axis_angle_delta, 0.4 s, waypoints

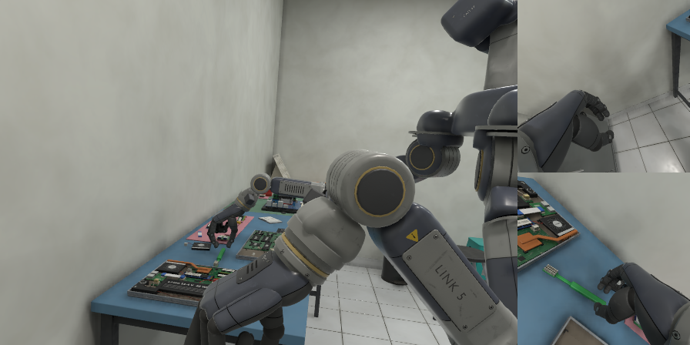R 661 -320 36, 0 1 -100, 99 13 0, 24, tips 15 27 124, 24 66 126, 6 66 125, -10 40 66, -22 39 59. L 433 429 154, 0 -1 -100, -98 -20 0, 26, tips 15 -26 124, 23 -67 125, 7 -67 125, -10 -40 66, -22 -39 59. Base. Camera 363 763 404, 17 -98 -11, -98 -18 7

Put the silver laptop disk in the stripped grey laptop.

right position: 0.0 0.0 2.5; rotation: 0.16 0.99 -0.05 0.2; gripper: 2.5; thumb: 0.0 0.0 0.0; index: 0.0 0.0 0.0; middle: 0.0 0.0 0.0; ring: 0.0 0.0 0.0; little: 0.0 0.0 0.0
left position: 0.0 0.0 0.0; rotation: 0.01 -1.00 -0.03 0.1; thumb: 0.0 0.0 0.0; index: 0.0 0.0 0.0; middle: 0.0 0.0 0.0; ring: 0.0 0.0 0.0; little: 0.1 -0.1 0.0
base: 0.0 0.0 0.0
